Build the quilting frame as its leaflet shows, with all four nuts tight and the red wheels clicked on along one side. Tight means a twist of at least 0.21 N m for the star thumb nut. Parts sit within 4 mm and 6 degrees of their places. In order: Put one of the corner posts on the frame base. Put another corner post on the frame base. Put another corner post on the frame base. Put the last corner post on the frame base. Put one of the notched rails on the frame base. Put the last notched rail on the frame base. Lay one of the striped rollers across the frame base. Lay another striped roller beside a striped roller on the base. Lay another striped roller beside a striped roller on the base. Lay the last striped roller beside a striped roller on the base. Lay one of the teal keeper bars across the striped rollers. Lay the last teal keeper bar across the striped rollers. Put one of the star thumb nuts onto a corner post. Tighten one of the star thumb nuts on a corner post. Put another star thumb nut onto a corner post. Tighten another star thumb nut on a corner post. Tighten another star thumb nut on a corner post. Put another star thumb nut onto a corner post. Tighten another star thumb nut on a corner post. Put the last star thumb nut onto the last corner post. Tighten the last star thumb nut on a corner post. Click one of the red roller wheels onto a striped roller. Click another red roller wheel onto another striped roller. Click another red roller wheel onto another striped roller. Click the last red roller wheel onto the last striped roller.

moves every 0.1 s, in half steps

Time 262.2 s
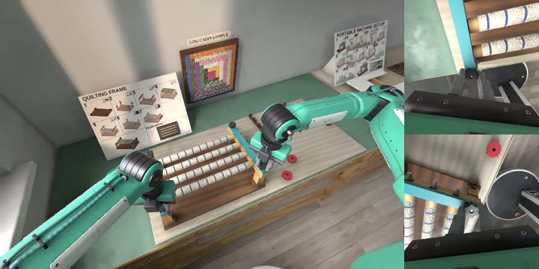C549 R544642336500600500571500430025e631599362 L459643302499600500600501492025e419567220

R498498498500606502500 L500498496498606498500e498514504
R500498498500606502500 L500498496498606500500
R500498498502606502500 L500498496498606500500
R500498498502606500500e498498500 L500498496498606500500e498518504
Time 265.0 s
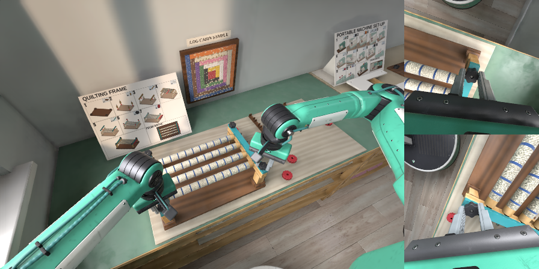C549 R543642336499600500415499552025e632599362 L459643301500600500414500449025e417576219

hold
hold
R500498498500502500515 L500498498500502500515
hold
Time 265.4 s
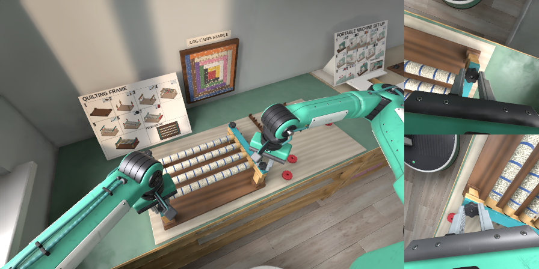C549 R543642336499600500415499553026e632599362 L459643301500600500414500449033e417576219

hold
hold
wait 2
R500490498 L500490496
R500480498 L500480498
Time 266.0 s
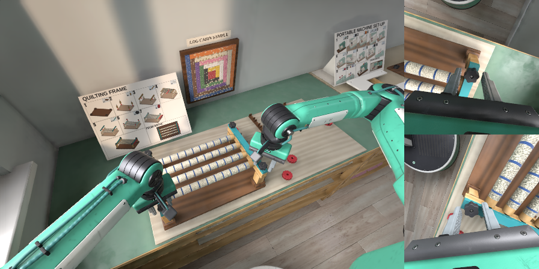C549 R543641336499600500416499554040e632599362 L459642301500600500414500450040e417576219

R500460500502496500500 L500460502500498500500
R498444506502490500513 L502444508500490500497
R495442522500474500500 L503442530500472500500
R492452542500454500500 L505456556500452500500e528474549
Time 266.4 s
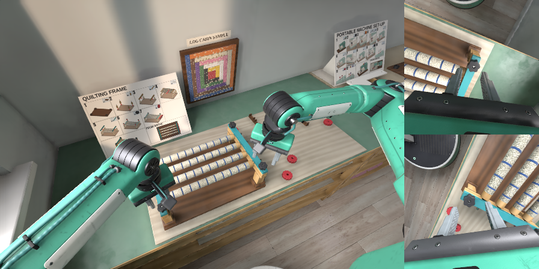C549 R543632338499600501411499546053e631595362 L459633304500600500419500442037e419572221

R489474566500430500500 L508480586500430500500e541480574
R486494581500414500500 L509500607500414500500e552494593
R484506589502404500500 L508514617500404500500e561506601
R484508591502402502500 L508518619500402500500e569512599
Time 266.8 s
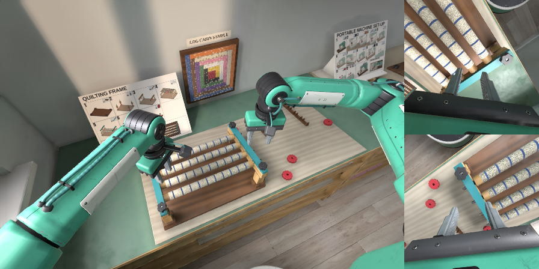C549 R540629355499600500401499489053e630595363 L460631326500600499465499406037e429570239

R484508589502400502500 L509518613502404500500e573520598
R484508589502400502500 L507520602502412502500e576524590
R482508589502400500500 L504526580502430502500e567526573
R482508591502400500500 L503530556502450502500
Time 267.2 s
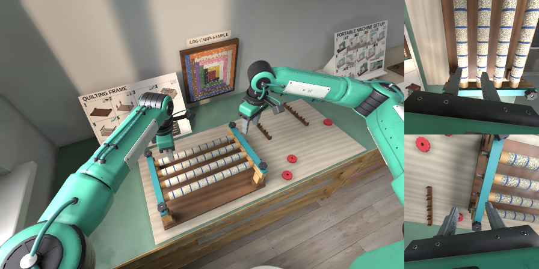C549 R537631374499600499433499426053e627596363 L462636348500600499526499403037e444573257

R482508591504400500500 L501526528502472500500
R482508589504400502500 L500518508
R482508589502402502500
R484514587502404500500 L500500498
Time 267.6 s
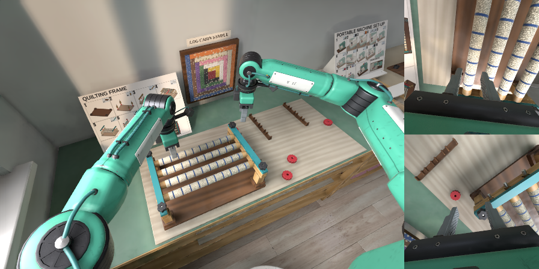C549 R533633394499600499499499400053e619597365 L462640352500600500538499407037e447577260

R486530575502418500500
R489552558502434500500
R492578536502458500500e478524501
R495596518502478500500e490532498
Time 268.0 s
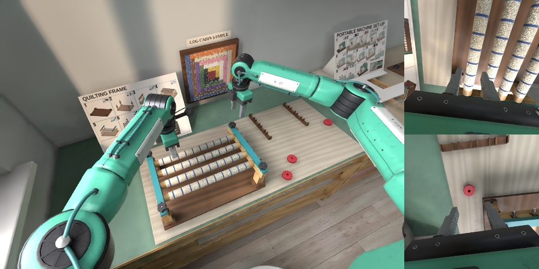C549 R531643407500600499546499411053e613600366 L462640352500600500537500407037e447577260

R498594504e492534498 L500498496
R500578500e494528498
R500552498e494522498
R500528496
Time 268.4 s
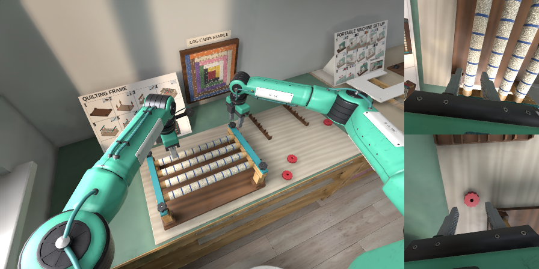C549 R530660409500600500549500413053e613605365 L462640352500600500537500407037e447577260

hold
R500500496
hold
hold
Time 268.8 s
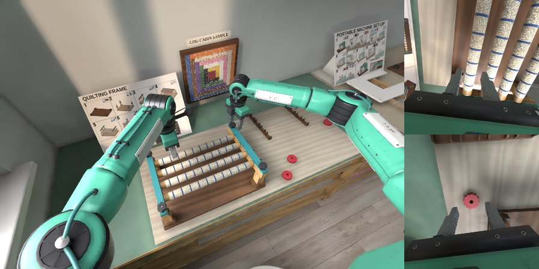C549 R530662408500600500549500413053e613606365 L462640352500600500537500407037e447577260

R500510498502500500500 L500510496500498500500
R500524498 L500526496
R500540498502500500500 L500540496
R500548498 L500544496
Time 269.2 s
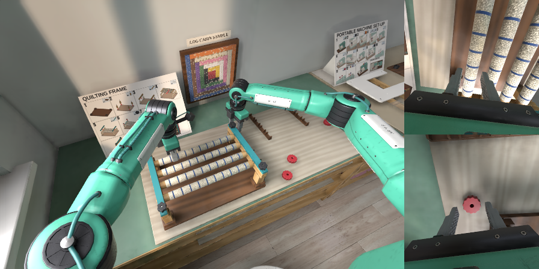C549 R530668409500600501549501413053e613608365 L462647352500600500538499408037e447580260

R500538498 L500534496
R500520498 L500520496
L500506496502498502500
R500498496
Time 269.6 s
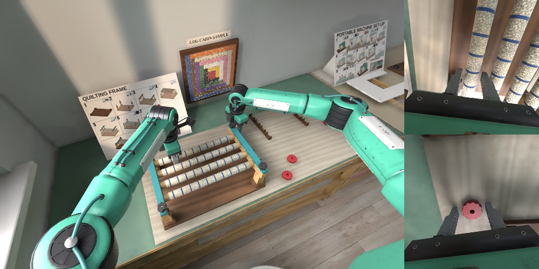C549 R530672409500600501549501413053e612610364 L462651352500600500539500408037e446583260

hold
L500498498
R500498498500500500460 L500498498500502500463
R500498498500500500460
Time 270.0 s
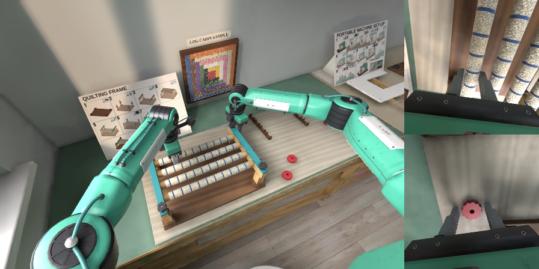C549 R530673409500600501549501413040e612610364 L462651352499600500538500408024e446582260

R500498496502500500460
R500496496502500500490
R500496498500500500490
R500496498500500500490
